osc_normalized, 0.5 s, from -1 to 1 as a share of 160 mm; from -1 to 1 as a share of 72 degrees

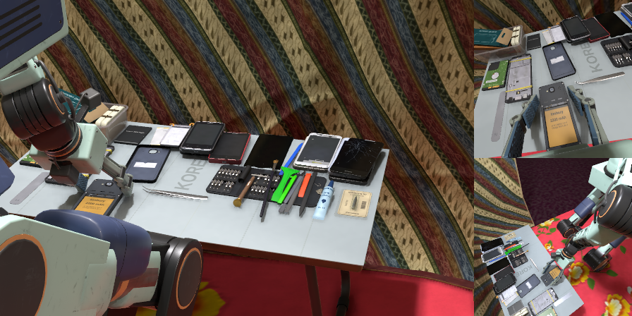R 437 69 25, 62 3 -78, 6 -100 1, 72. Camera -516 -461 644, 84 26 -48, 28 -96 -2

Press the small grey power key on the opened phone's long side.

[-0.048, 0.001, 0.157, 0.000, 0.000, 0.000, -0.05]
